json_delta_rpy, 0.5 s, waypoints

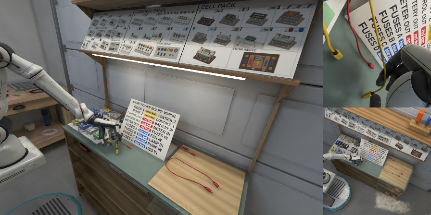R 473 -345 54, -22 -60 -77, 93 -37 3, 9, tips 24 45 155, 25 89 157, 9 62 105, -14 57 94, -30 56 84. Base. Camera 2 -977 662, 77 49 -40, 56 -83 6

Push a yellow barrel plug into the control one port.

{"arm": {"position": {"x": -20.1, "y": -31.2, "z": 45.9}, "rotation": {"roll": 2.3, "pitch": 0.5, "yaw": -2.2}, "grip": 0.06, "thumb": {"thumb_x": 0.1, "thumb_y": 0.1, "thumb_z": 0.0}, "index": {"index_x": 0.0, "index_y": -0.5, "index_z": -0.4}, "middle": {"middle_x": -0.1, "middle_y": -0.3, "middle_z": -0.7}, "little": {"little_x": -0.4, "little_y": 0.2, "little_z": -0.2}}, "base": {"forward": -0.1, "left": 0.0, "turn_left": 0.0}}
